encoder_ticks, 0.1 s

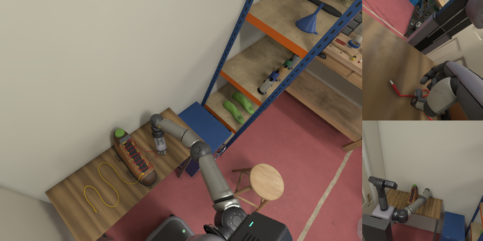R joints 91 29 52 41 139 100 29, 509 -242 24, 0 0 -100, -91 42 0, 5, tips 14 27 91, 15 52 92, 5 37 62, -8 34 55. Torso joints 783. Base. Camera 251 88 1043, 27 -46 -84, -68 -71 17
3084,2376,2637,2517,3630,3180,2373,5,14,27,91,15,52,92,5,37,62,-8,34,55,783,0,0,2048

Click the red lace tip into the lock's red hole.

3042,2380,2658,2384,3688,3200,2437,4,15,27,91,14,52,92,5,37,62,-8,33,56,783,0,0,2048
